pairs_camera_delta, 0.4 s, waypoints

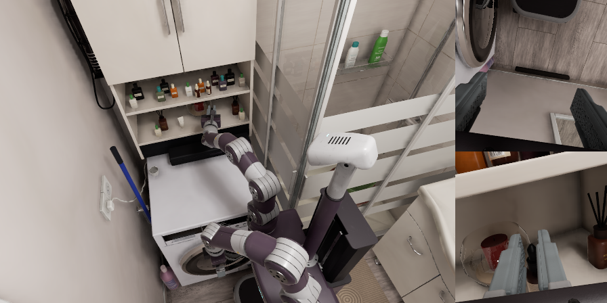R -82 -222 1446, 0 -75 67, 100 -2 -3, 17. L -36 411 1052, 5 66 75, 24 72 -65, 94. Camera 2062, -4 -65 -76

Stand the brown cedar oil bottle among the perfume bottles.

R: position x=-71 y=+1 z=-101 rotation rx=-0.3 ry=-4.5 rz=-4.9 grip=-17 | L: position x=+0 y=+0 z=+0 rotation rx=+0.1 ry=-0.1 rz=+0.1
